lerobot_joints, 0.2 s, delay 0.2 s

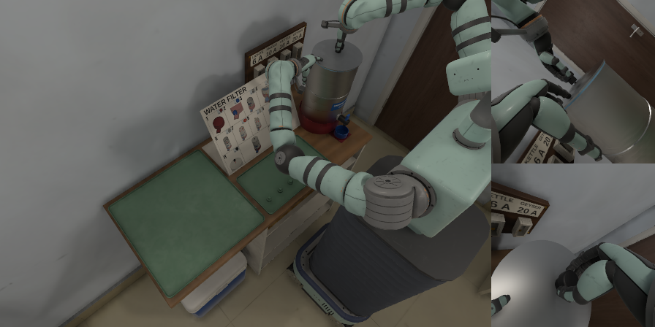R joints 122 55 -108 95 125 -111 153, 525 -218 1192, 0 0 -100, 51 -86 0, 25, tips 13 20 104, 18 57 105, 4 58 105. L joints 64 14 -27 69 115 -73 -29, 534 -100 1134, 3 -57 -82, -3 82 -57, 61, tips 12 11 103, 13 -89 104, 6 -36 62. Torso joints 323. Base. Camera 31 680 1870, 41 -37 -83, -67 -75 0
{"right_j1.pos": 122.1, "right_j2.pos": 54.9, "right_j3.pos": -108.1, "right_j4.pos": 95.0, "right_j5.pos": 125.1, "right_j6.pos": -110.7, "right_j7.pos": 152.6, "right_grip.pos": 31, "right_thumb_x.pos": 13.1, "right_thumb_y.pos": 20.4, "right_thumb_z.pos": 104.3, "right_index_x.pos": 17.8, "right_index_y.pos": 57.1, "right_index_z.pos": 105.4, "right_middle_x.pos": 3.7, "right_middle_y.pos": 58.3, "right_middle_z.pos": 104.9, "left_j1.pos": 64.1, "left_j2.pos": 14.2, "left_j3.pos": -26.5, "left_j4.pos": 69.0, "left_j5.pos": 114.6, "left_j6.pos": -73.4, "left_j7.pos": -28.5, "left_grip.pos": 75, "left_thumb_x.pos": 12.4, "left_thumb_y.pos": 10.6, "left_thumb_z.pos": 103.2, "left_index_x.pos": 12.7, "left_index_y.pos": -89.0, "left_index_z.pos": 103.5, "left_middle_x.pos": 5.5, "left_middle_y.pos": -36.2, "left_middle_z.pos": 61.8, "t1.pos": 323.5, "forward.pos": 0.0, "left.pos": 0.0, "turn_left.pos": 0.0}

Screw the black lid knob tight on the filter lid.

{"right_j1.pos": 118.1, "right_j2.pos": 60.6, "right_j3.pos": -101.7, "right_j4.pos": 100.6, "right_j5.pos": 115.6, "right_j6.pos": -105.0, "right_j7.pos": 138.1, "right_grip.pos": 35, "right_thumb_x.pos": 13.1, "right_thumb_y.pos": 19.2, "right_thumb_z.pos": 104.4, "right_index_x.pos": 17.6, "right_index_y.pos": 59.4, "right_index_z.pos": 105.5, "right_middle_x.pos": 3.5, "right_middle_y.pos": 60.3, "right_middle_z.pos": 105.2, "left_j1.pos": 64.2, "left_j2.pos": 14.1, "left_j3.pos": -26.6, "left_j4.pos": 68.9, "left_j5.pos": 114.5, "left_j6.pos": -73.5, "left_j7.pos": -28.5, "left_grip.pos": 71, "left_thumb_x.pos": 12.0, "left_thumb_y.pos": 11.0, "left_thumb_z.pos": 103.1, "left_index_x.pos": 13.1, "left_index_y.pos": -81.9, "left_index_z.pos": 105.4, "left_middle_x.pos": 5.6, "left_middle_y.pos": -36.3, "left_middle_z.pos": 61.4, "t1.pos": 323.4, "forward.pos": 0.0, "left.pos": -0.2, "turn_left.pos": 0.0}
